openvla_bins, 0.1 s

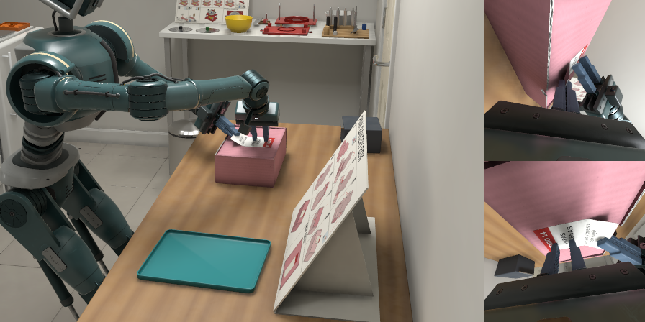R 51 -69 1835, 10 57 81, -98 -6 17, 20. L -21 -75 1847, 65 61 -45, 45 -79 -41, 0. Base. Camera 723, 0 -93 -38

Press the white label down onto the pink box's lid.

128 128 128 128 128 128 47 128 128 128 128 128 128 0 128 128 128
